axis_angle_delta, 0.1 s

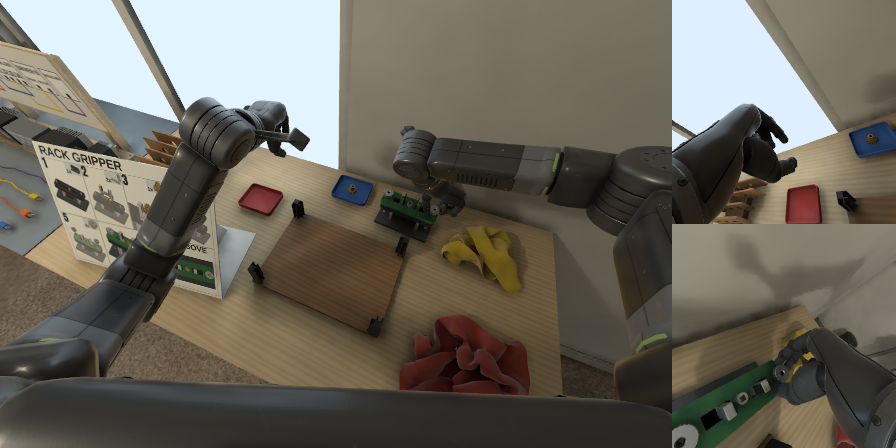R 480 -231 99, 1 0 -100, 14 -99 0, 20, tips 14 29 125, 24 63 126, 6 64 125, -9 40 66, -21 39 60. L 522 130 257, 35 -7 -93, -93 11 -36, 13, tips 15 -27 124, 15 -66 125, 6 -44 74, -10 -40 66, -21 -39 60. Base. Head 2 55. Camera 70 3 623, 56 2 -83, 4 -100 0

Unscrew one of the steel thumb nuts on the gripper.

right position: -0.1 0.0 0.1; rotation: 0.00 0.04 -1.00 8.9; gripper: 0.5; thumb: 0.1 0.4 -0.1; index: -0.1 -0.3 -0.2; middle: 0.0 -0.2 0.0; ring: 0.0 0.0 0.0; little: 0.0 0.0 0.0
left position: 0.0 0.0 0.0; rotation: -0.93 0.06 -0.36 0.1; thumb: 0.0 0.0 0.0; index: 0.0 -0.1 0.0; middle: 0.0 0.0 -0.1; little: 0.0 0.0 0.0
base: 0.0 0.0 0.0
